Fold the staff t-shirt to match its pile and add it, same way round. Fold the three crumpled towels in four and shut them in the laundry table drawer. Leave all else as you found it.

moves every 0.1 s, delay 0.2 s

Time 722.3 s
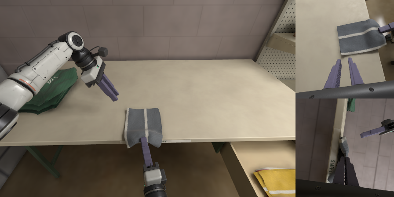C540 R495622333481499598500400499003e580602261 L465601373541591507502507400022e418552297 E500540

R500502501
R500502501
R500502500
R499502500
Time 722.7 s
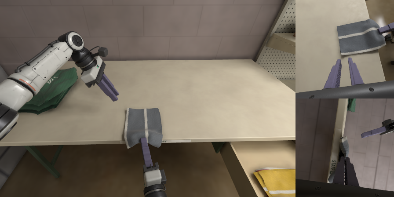C540 R495623334481499598500400499003e580602261 L465601373541591507502507400022e418552297 E500540

R499503500
hold
R500502500
R500502501
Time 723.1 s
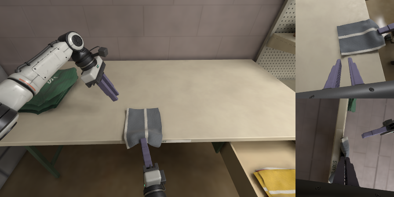C540 R495624334481499598500400499003e579602261 L465601373541591507502507400022e418552297 E500540

R500503501
R500503500499500500500
R500502500
R500502501
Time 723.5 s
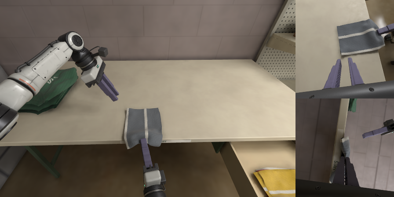C540 R495625334481499598500400499003e579602261 L465601373541591507502507400022e418552297 E500540

R500502501
R500502500
R500502500
R500502500
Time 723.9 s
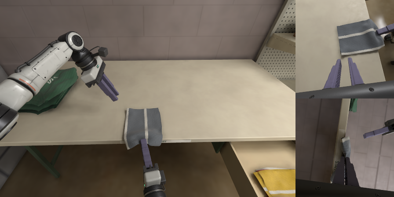C540 R495626334481499598500400499003e579602261 L465601373541591507502507400022e418552297 E500540

R500503500
hold
hold
hold
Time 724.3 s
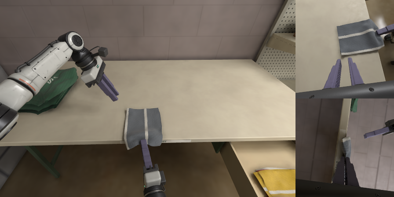C540 R495627334480499598500400499003e579602260 L465601373541591507502507400022e418552297 E500540

hold
R500500501500501500490
hold
hold
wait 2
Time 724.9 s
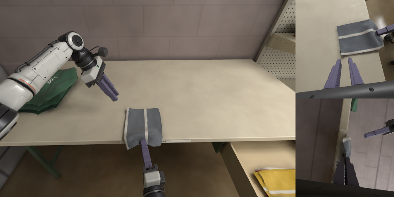C540 R495627334481499598500400499003e578603260 L465601373541591507502507400022e418552297 E500540

hold
R501493503495500499500
R501485506490500499500
R501481507489500500500
R501481506490500500500
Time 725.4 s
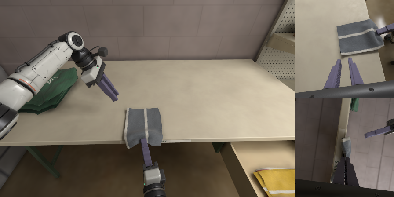C540 R495623335481507598500400507003e580601261 L465601373541591507502507400022e418552297 E500540

R501481506490499500500e507490512
R502482506490500499500e505489513
R502482506490500499500e502490513
R501481506490500500500
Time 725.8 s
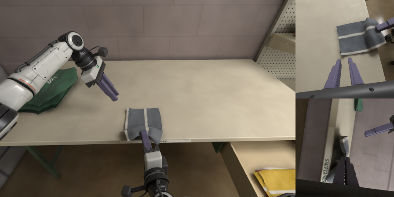C540 R496615338481522596499403522003e583597266 L465601373541591507502507400022e418552297 E500540

R502480508491500500500
R503480509493500500500
R503480510494500500500
R503480511494500500500
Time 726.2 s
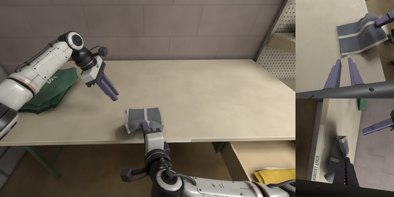C540 R497606341481535592499406535003e584593271 L465600373541591507502507400022e418552297 E500540

R504480511493500500500
R504479510493500500500
R503479510494501500500
R503480510494501500500
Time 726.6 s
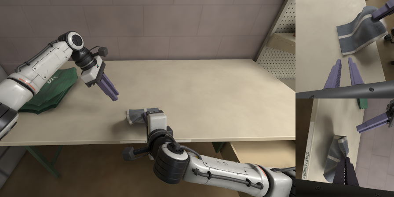C540 R498597346481544588499410545003e583587277 L465600373541591507502507400022e418552297 E500540

R504480511494500499500
R505480511494500500500
R507480510494501500500
R509480509494502500500
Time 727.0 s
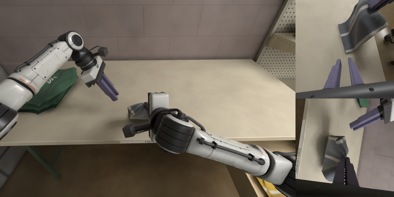C540 R500588351481552583499415553003e581581283 L465600373541591507502507400022e418552297 E500540

R509479509495503500500
R510479510495503500500
R510480510495503500500e497482511
R510480509494503500500
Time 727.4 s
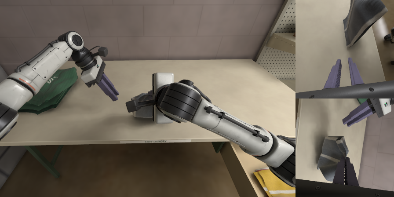C540 R504579355484559579501420560003e580575288 L465600373541591507502507400022e418552297 E500540

R510480509494503500500
R509480509495503500500
R510479509495503500500
R512480508495503501500
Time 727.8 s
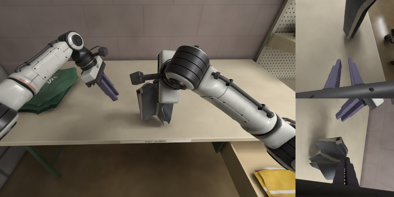C540 R508570359487565575503425566003e578567292 L465600373541591507502507400022e418552297 E500540

R520488504495506501500
R529496500494510501500
R534499497494511502500
R535499497494511502500e516491498
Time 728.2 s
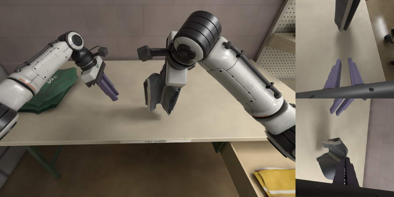C540 R517565360493571570511431572003e578562294 L465600373541591507502507400022e418552297 E500540

R535499497494511501500e522483498
R534498496493511501500e523478498
R534499496493511502500e525476496
R531499497494511502500e523478495
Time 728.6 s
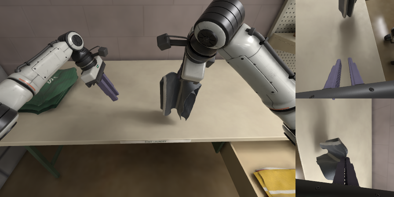C540 R532564359502577563525438575003e587556293 L465601373541591507502507400022e418552297 E500540

R519499498
R506500499499502500500
hold
hold
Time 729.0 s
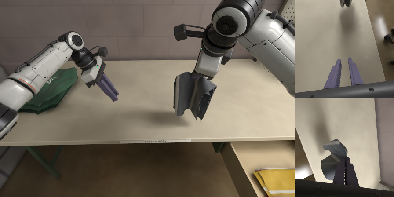C540 R541564358507581559534443575003e593550291 L465600373541591507502507400022e418552297 E500540

hold
hold
R514499498497505501500e509489497
R529498496494509502500e519479493
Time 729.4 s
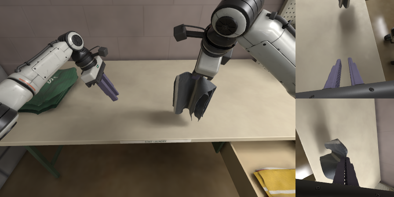C540 R541564358507581559534443575003e593550291 L465600373541591507502507400022e418552297 E500540

R533499490494511503500e524479489
R530501484496512504500e525484486
R529501482496512503500e525483484
R529501482496512503500e524481484
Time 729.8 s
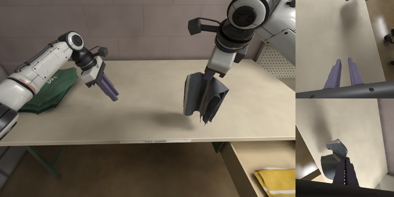C540 R554564354512585551548450572003e603542286 L465600373541591507502507400022e418552297 E500540

R529500482496512504500e522482482 Le500501500
R529501482495512504500e522484480
R529500482495512504500e520484480
R528500482496512504500e517488481
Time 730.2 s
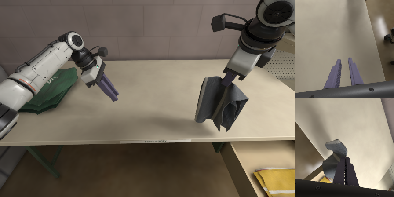C540 R567564346516589543563457565003e613534278 L465600373541591507502507400022e418552297 E500540

R528501482496512504500e516488480
R529501482496513503500e515491480
R529500482496513503500e513499483
R527501481496512504500e512502483
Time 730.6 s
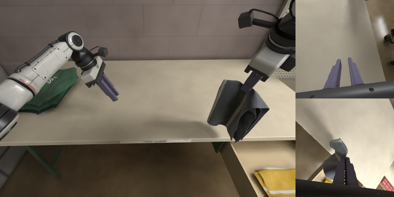C540 R579564337518592535576464554003e621529269 L465600373541591507502507400022e418552297 E500540

R524503480497511504500 Le498497500
R521504479498510504500
R519505478498510504500
R519506478498510504500
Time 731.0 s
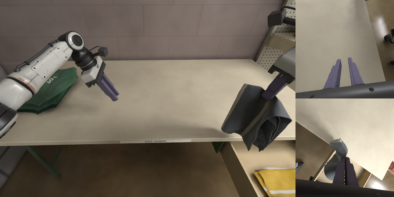C540 R590566329517594528587472541003e627531260 L465600373541591507502507400022e418552297 E500540

R518506478498510504500
R518505478498510504500
R518505478498510504500
R519505478498510505500
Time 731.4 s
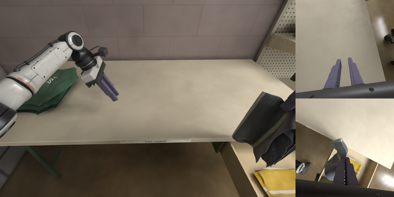C540 R598568319515596523593478528003e632533250 L465601373541591507502507400022e418552297 E500540

R519505478498510505500
R517506479498510504500
R512511485499507502500
R508517492500504502500
